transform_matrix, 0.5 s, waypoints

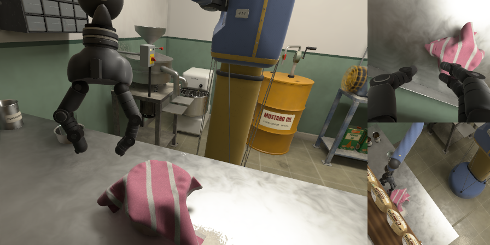R 1105 -235 1069, 26 10 -96, -44 90 -2, 52, tips 0 -38 177, 15 37 178, -15 37 178. Camera 1388 -3 1288, -88 -22 -43, -28 96 9
matrix: -0.859 -0.444 0.257 1.105 -0.432 0.896 0.105 -0.235 -0.277 -0.021 -0.961 1.069; gripper: 0.052; thumb: 0.000 -0.038 0.177; index: 0.015 0.037 0.178; middle: -0.015 0.037 0.178

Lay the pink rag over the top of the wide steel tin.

matrix: -0.867 -0.444 0.226 1.032 -0.432 0.896 0.102 -0.243 -0.248 -0.009 -0.969 1.122; gripper: 0.053; middle: -0.015 0.036 0.178
